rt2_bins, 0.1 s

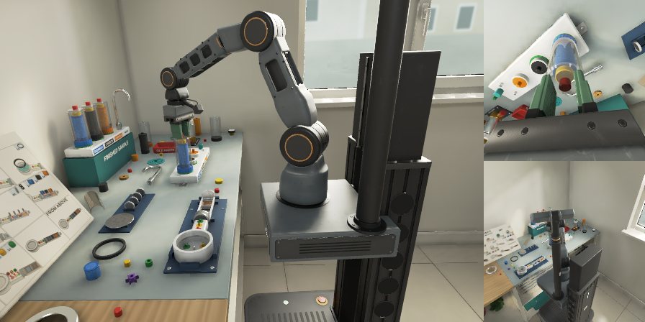R 444 -218 173, 0 0 -100, 50 87 0, 29. Base. Camera 243 775 427, -1 -94 -35, -100 2 -4

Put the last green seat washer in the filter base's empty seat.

0 126 130 135 128 128 128 67 128 128 128
